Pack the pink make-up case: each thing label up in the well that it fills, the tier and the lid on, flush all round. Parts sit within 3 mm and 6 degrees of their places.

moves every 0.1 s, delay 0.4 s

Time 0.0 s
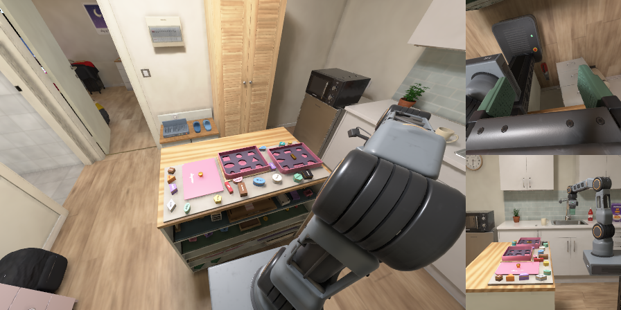C542 R598598332500600500597500523094e537540273

hold
B502500495
B508500482
B515500464
B520499449
R501500500 B525499439
B527498436
B526498436
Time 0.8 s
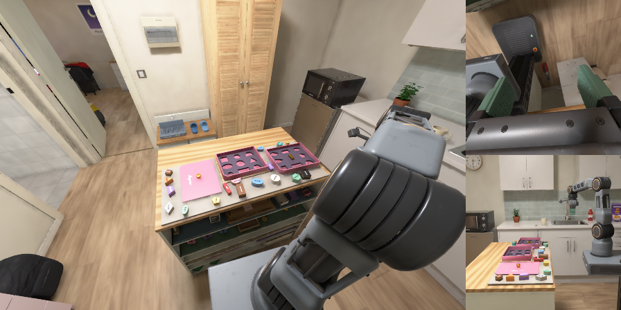C541 R598598332500600501597500523094e537540273

B524499443
B520499456
B513499470
B506500487
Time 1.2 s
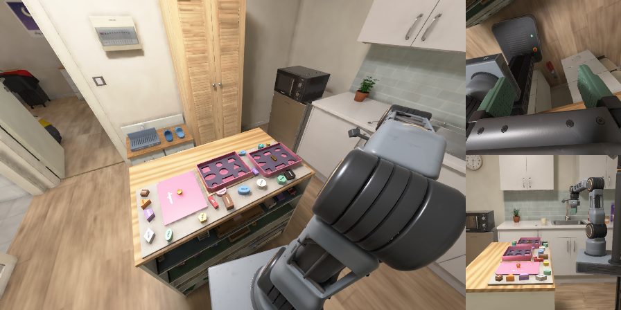C542 R598598332500600500597500523094e537540272

R500500499 B503500507
R499500500 B506500524
B512500541
R499500502 B516501554
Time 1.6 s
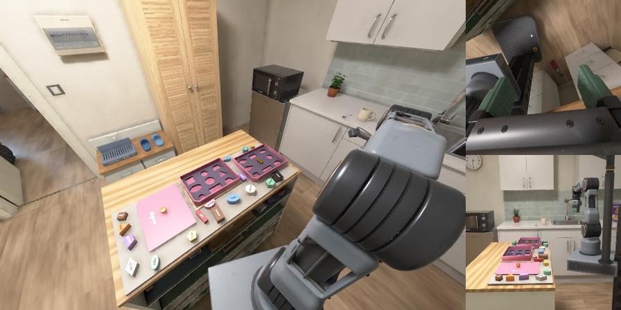C542 R598598332500600500597500523094e537540273

B519501564
R499500500 B520501567
R499500501 B520501565
B518501560
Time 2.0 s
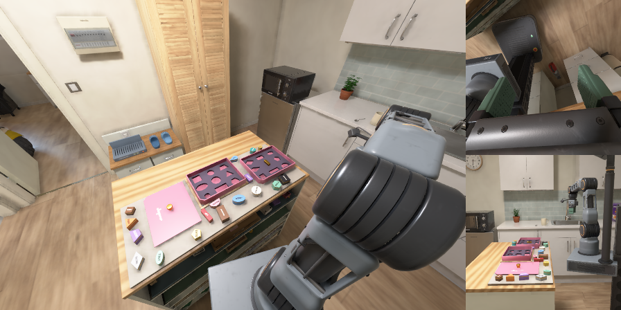C542 R598598332500600501597500523094e536540273

B515501550
B511500535
R501500499 B506500517
hold
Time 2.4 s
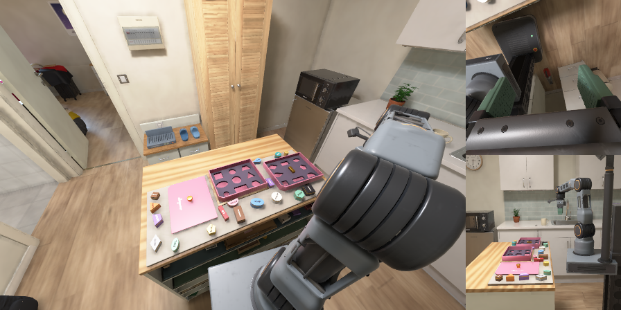C542 R598598332500600500597500523094e537540273

R501500498
hold
hold
R501500502
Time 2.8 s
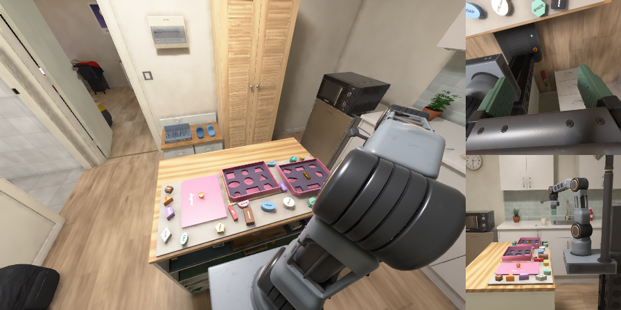C541 R598598332500600500597500523094e537540273

R505500511500501500500
R509503521
R513514530500502500500
R515526533500503500460
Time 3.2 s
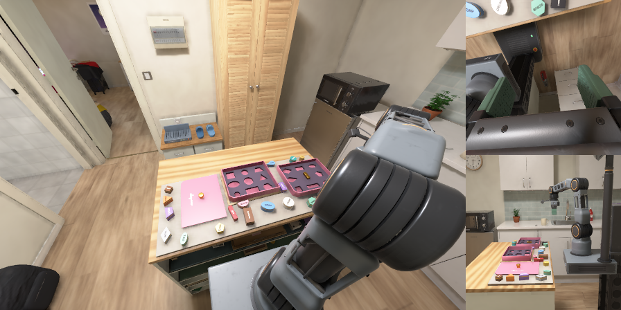C541 R598598332500600501597500523094e537540273

R513538530500504500460
R510547525500504500460
R508551519500504500500
R506553516501504499460
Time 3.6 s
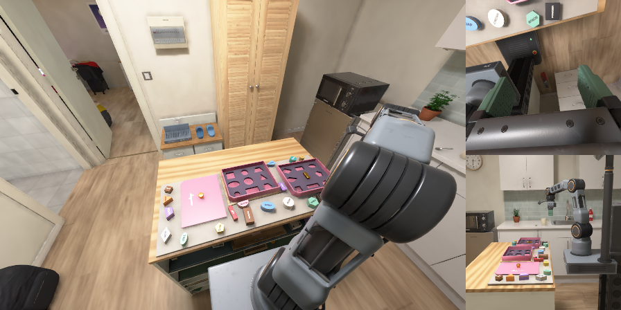C542 R603604344500600500598500520094e545543283

R505554512501504499500
R504554508500503500500
R503551505500503500500
R501546504500504500500
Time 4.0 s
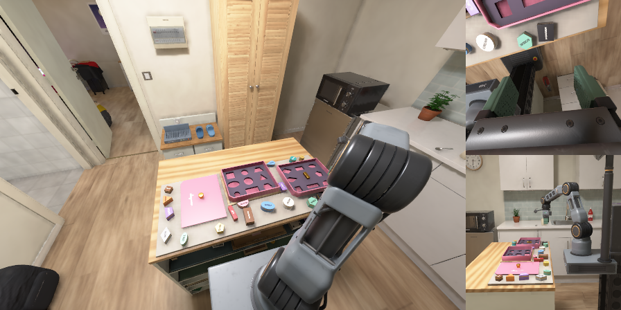C542 R607628354500600500599500513070e553548293

R500536501
R500526500501502499500
R500513500
hold
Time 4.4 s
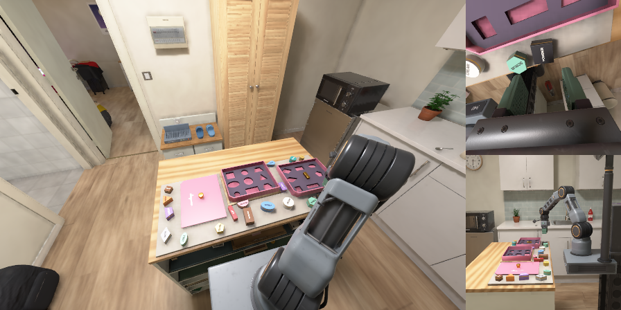C542 R608648356500600499600500508053e560554301

R500500500500500500500
hold
R500503500
R500517499
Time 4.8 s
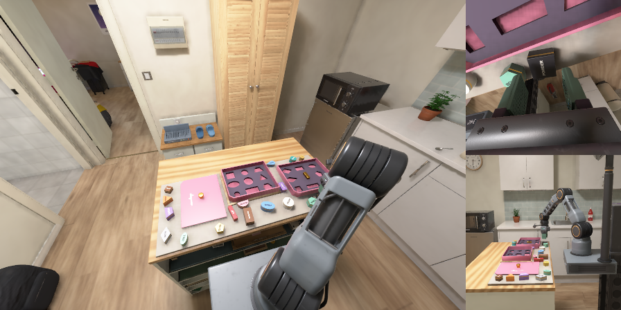C542 R608655356500600500600500506053e562556303

R499531499
R500529499500501500500
R500519499
R499509499500500500500
hold
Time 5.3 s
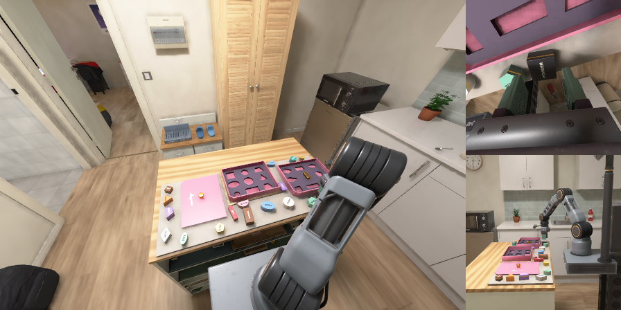C541 R608660356500600500600500506053e564559306

hold
R500500500500500500481
hold
hold
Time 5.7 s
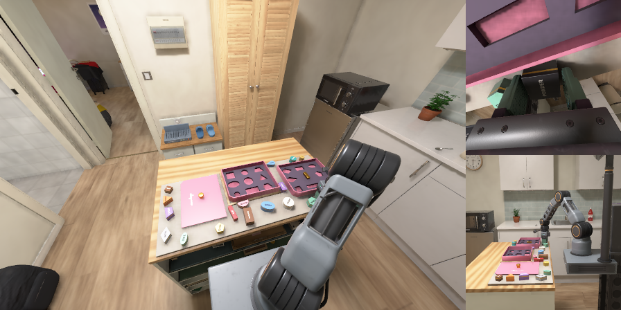C542 R608667356500600500600500505053e566561307

hold
hold
hold
hold
hold
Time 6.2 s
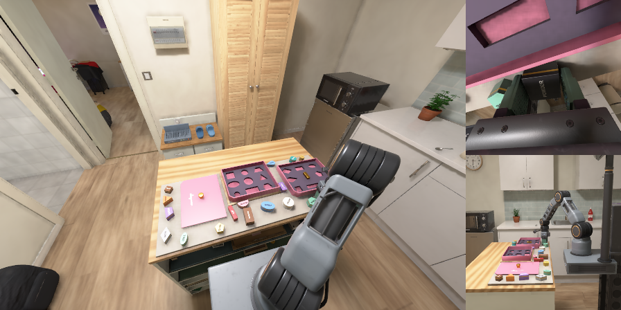C542 R608667356500600500600500505044e566561307

R500489500
R499478501
R491472503
R481473506500499500500
R468478511500498500500
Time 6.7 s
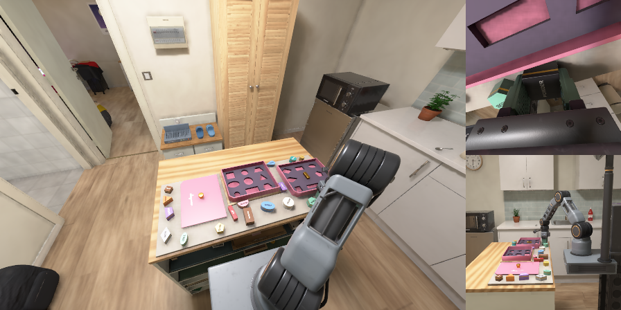C542 R608664356500600500600500505043e565560307

R459483514500498500500
R454491516500498501500
R452497516500497501500
R452500516500497500500
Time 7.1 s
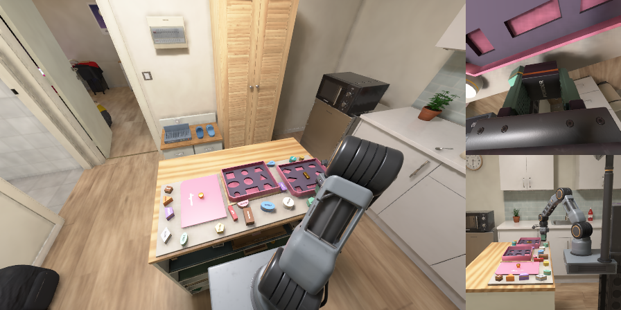C541 R600654359501600500600499507043e558554303

R451500516500497500500
R452499517
R452500517500498501500
R452500517500497501500
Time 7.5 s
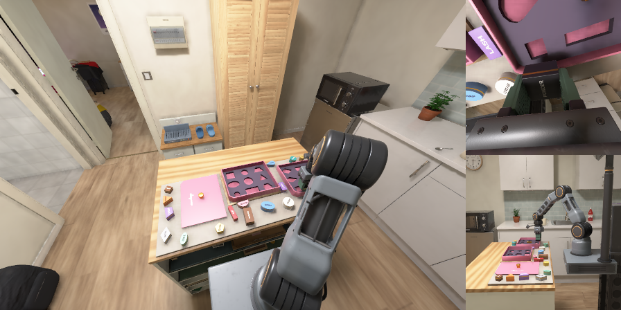C542 R577652367501600500599499511043e549551304

R452500517500497500500
R452500516500497500500
R453500516
R452500517500498501500
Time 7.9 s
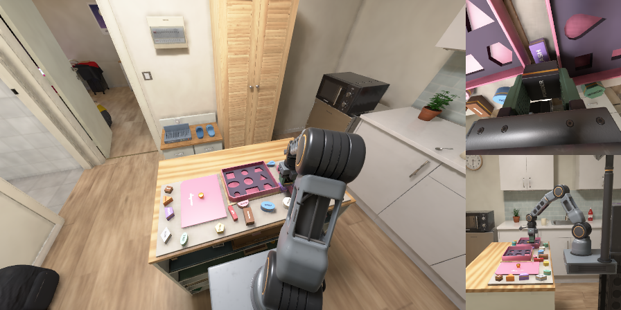C542 R558652373500600500599500514043e541551307

R452500517500497501500
R452500517500497500500
R452500517500497500500
R452500517501497501500
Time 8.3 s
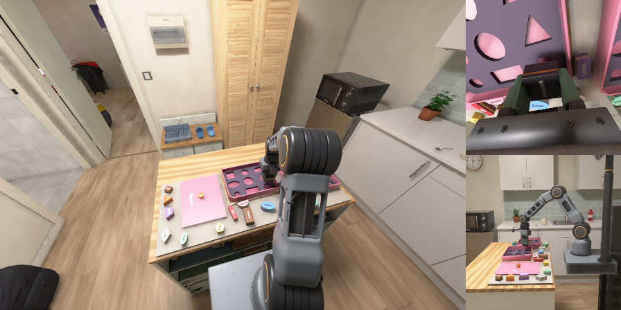C542 R536652380500600499598500518043e533553311

R453501517501498501500
R456502515500498500500
R461504514500498500500
R470506511500498501500
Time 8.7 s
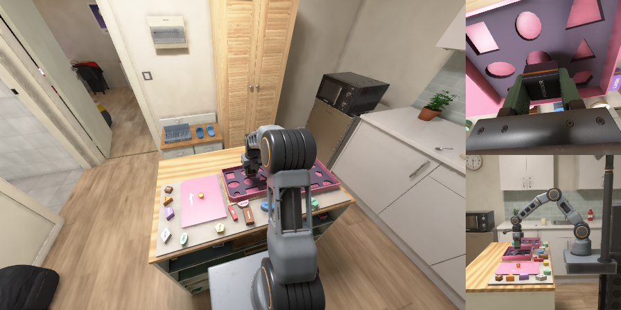C542 R515652388500600500597500522043e524557316

R480506507500498501500
R490504504
hold
hold
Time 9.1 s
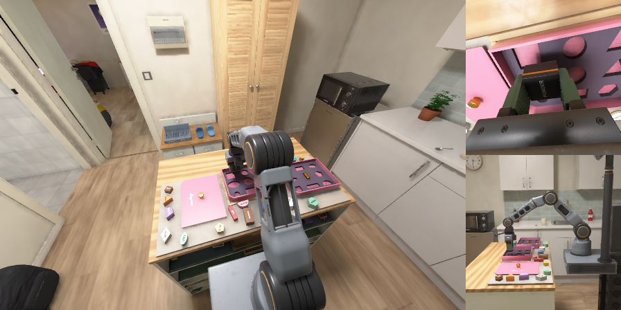C542 R498654394500600499597500525043e517563321

hold
R497502498
R495505497
R496512498
R499518499
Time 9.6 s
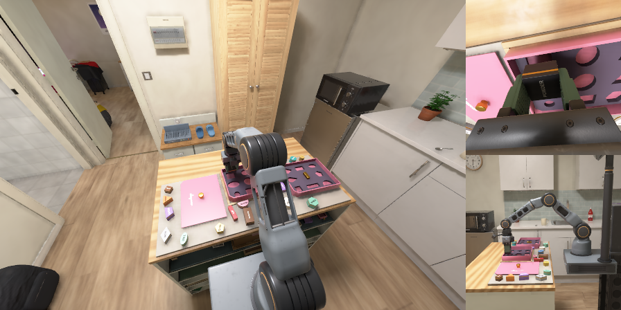C542 R495655395500600500596500526043e515564322

R500520500
R500517500
R500514500
R501510500
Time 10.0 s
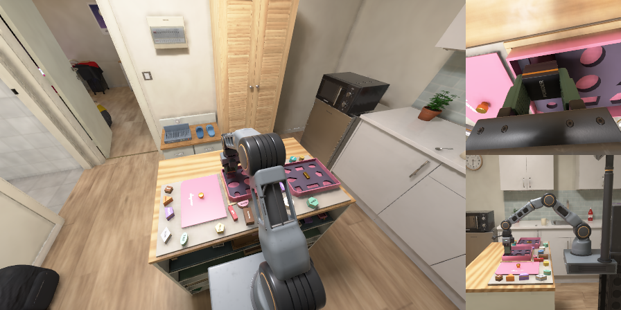C541 R494659394500600500597500526043e514566324

R501505500
hold
R500501500
hold
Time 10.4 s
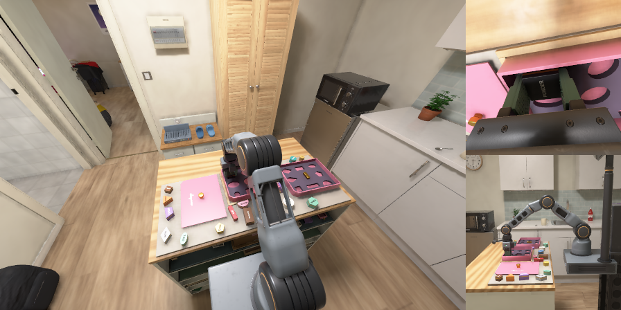C542 R494666394500600500597500526043e514569326

R500501500500500500510
R500501500500500500509
hold
hold
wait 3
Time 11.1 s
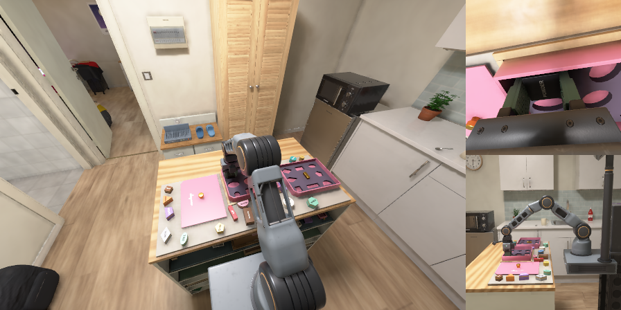C541 R494666394500600500597500526043e514569326

hold
R500494500
R500488500
R500483500
R498481499500500500494
R489482491
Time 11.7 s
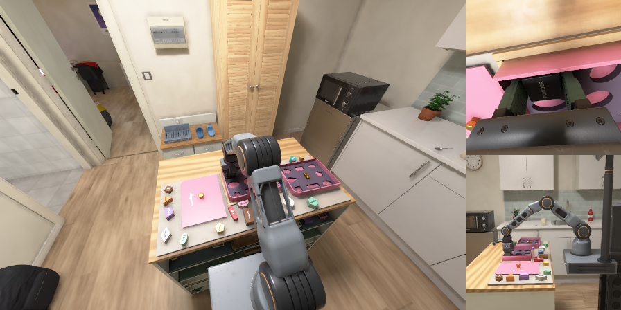C542 R494667394500600500597500526052e514569326

R479484482500499500500
R469488474500498500500
R463493469500498500500
R461498468500497500500
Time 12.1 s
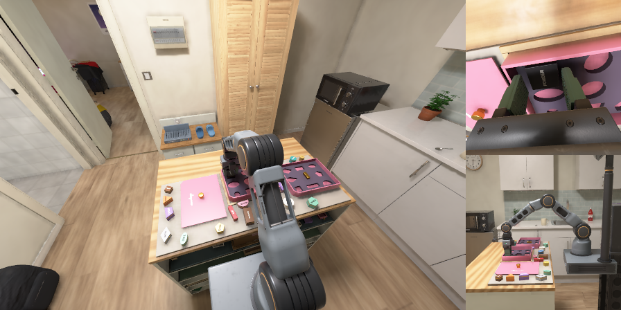C542 R493659393500600500597500526052e514565322

R461500468500497500500
R462500468499497500500
R461499467499497500500
R461500467500497500500
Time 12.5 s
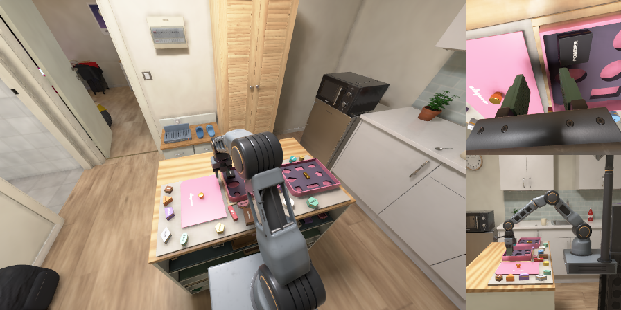C542 R476655380500600501596500530046e508560314

R461501467500497500500
R461500468500497501500
R461500468499497501500
R461500468499497500500
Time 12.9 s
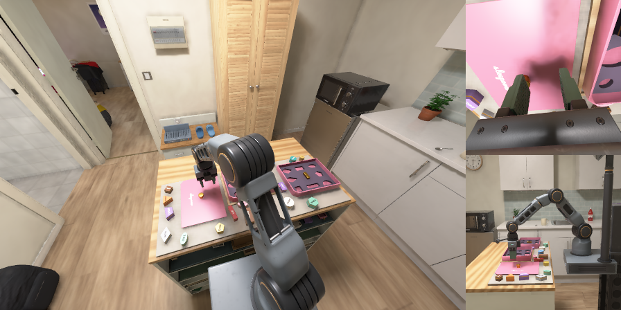C542 R459655365501600500594499534046e501558308

R461500468500498500500
R464500470500498500500
R469501473500497501500
R475502479
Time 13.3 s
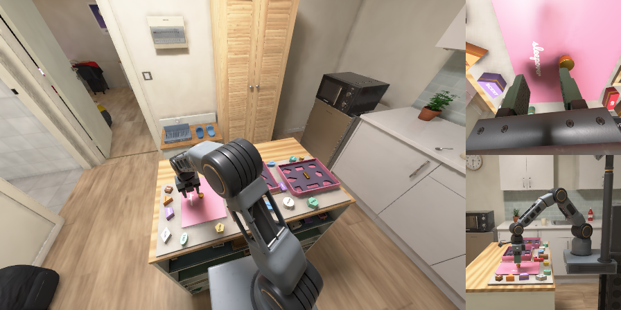C542 R442655351500600500593500538046e494558302

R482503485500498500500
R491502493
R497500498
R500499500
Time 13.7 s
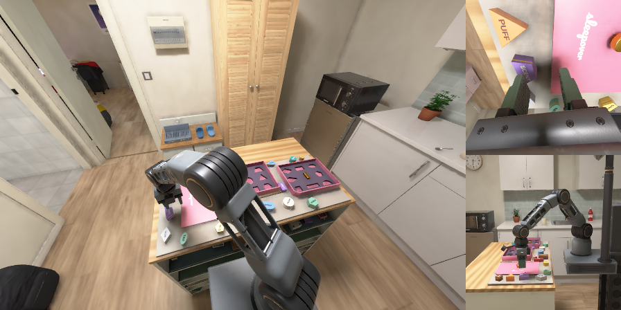C541 R428655339500600500591500541046e487560298

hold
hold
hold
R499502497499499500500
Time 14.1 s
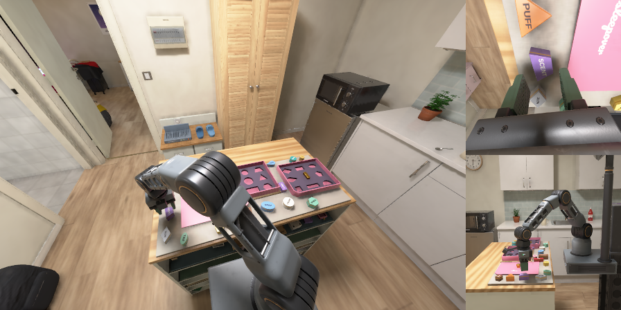C542 R425656337500600500591499542046e486561297

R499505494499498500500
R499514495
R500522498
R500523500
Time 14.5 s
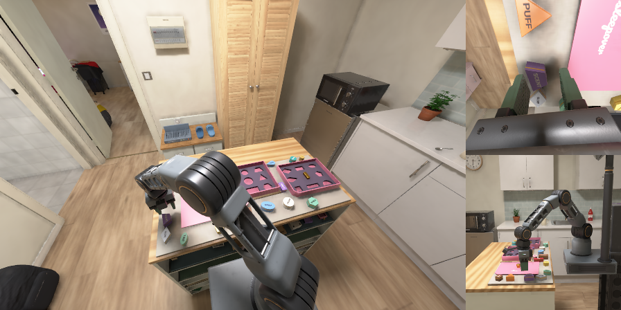C542 R425656337500600500591500542046e486561297

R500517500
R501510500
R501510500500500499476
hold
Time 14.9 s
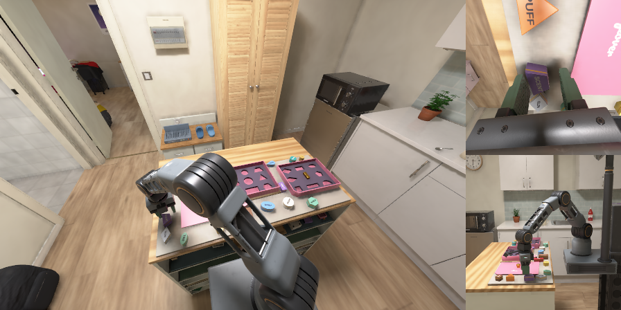C542 R425664335500600499590500544046e483564298

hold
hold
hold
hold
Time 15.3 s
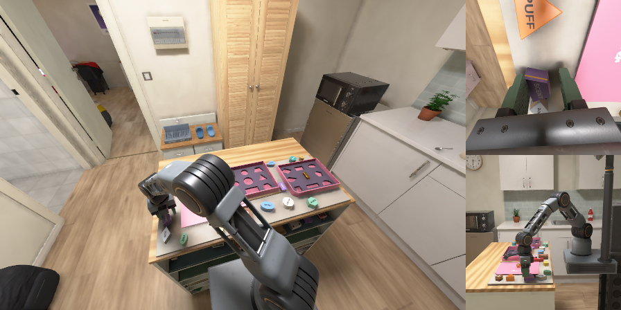C541 R424664336498600499590502544046e483564299

R506510503
hold
hold
hold
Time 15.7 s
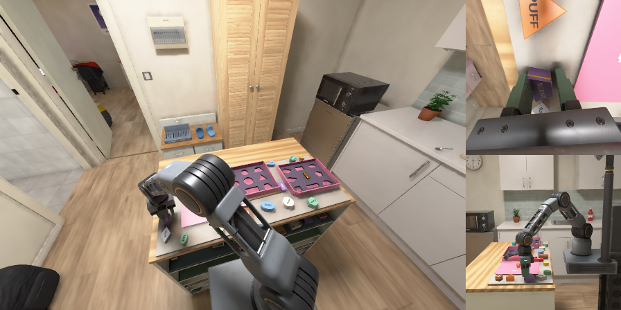C541 R423664335498600499590502544028e483564299

R506510503501500497504
hold
hold
R507510503
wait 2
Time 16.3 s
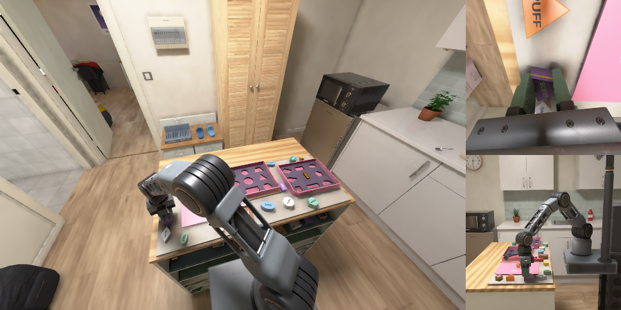C541 R423664335497600499590503544027e483564299

hold
hold
R505510502501500497523
hold
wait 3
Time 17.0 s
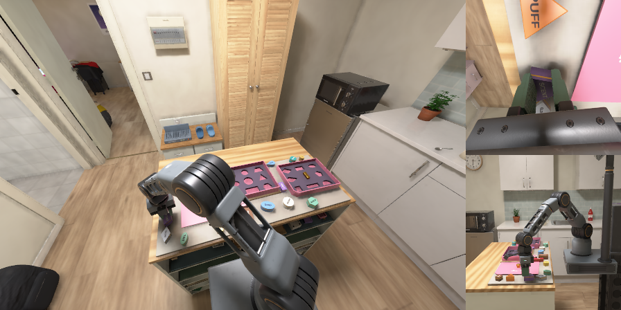C541 R423664335497600499590503544025e483564299

hold
R502504500
R502495500
R501485500
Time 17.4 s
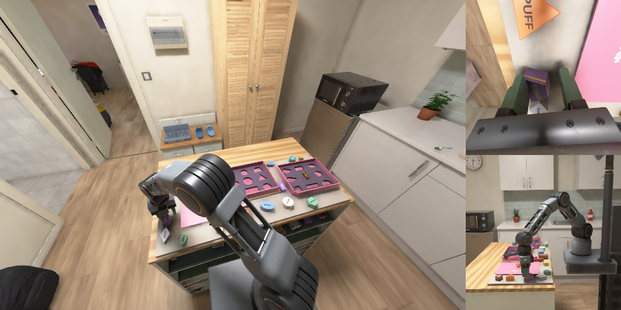C541 R424664336498600499590502544049e483564299

R500476500
R500480500
hold
R501499501
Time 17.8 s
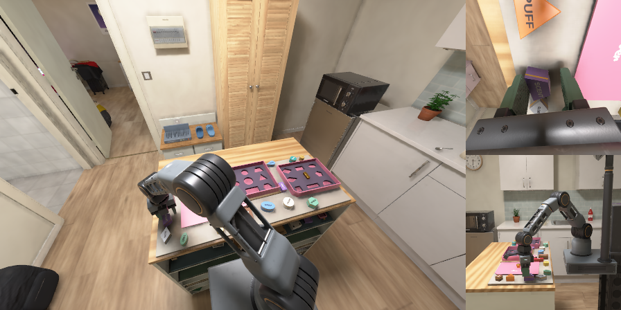C542 R425661335500600499590501544048e484562297

hold
hold
hold
R500502490500501500500
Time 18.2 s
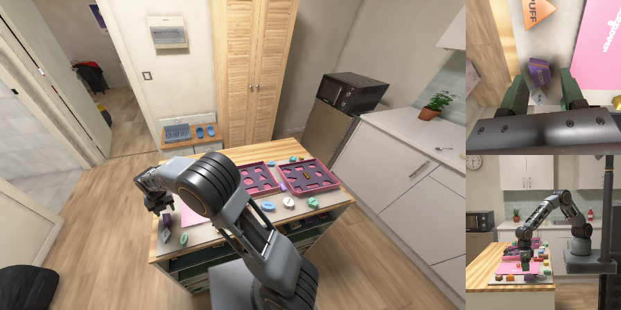C542 R425656335500600500590500544048e486561296

R500506482500502500500
R500514487
R500521496
R500522500
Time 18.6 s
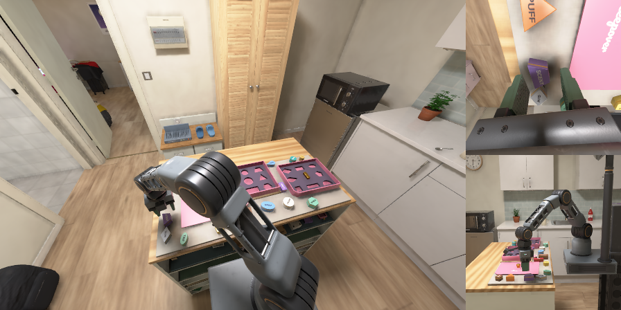C542 R425656332500600500590500543048e486560295

R501517500
R500509500
hold
R500500500
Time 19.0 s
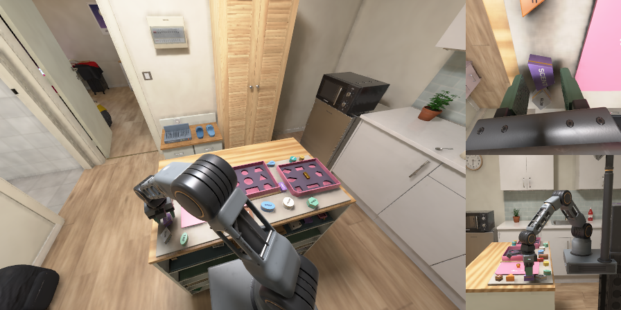C542 R425664330500600500591500542048e483562295

R501500500500500500473
hold
R500500500
hold
hold
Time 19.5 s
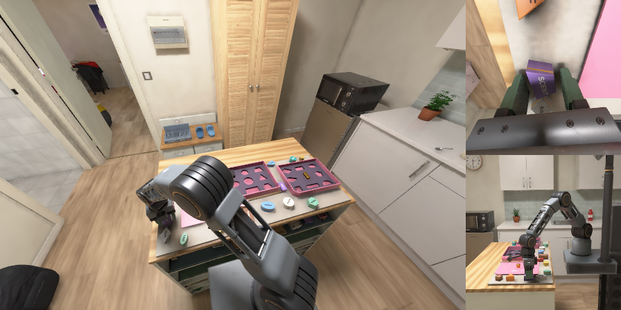C542 R425666330500600500591500542048e483563296

hold
hold
hold
hold
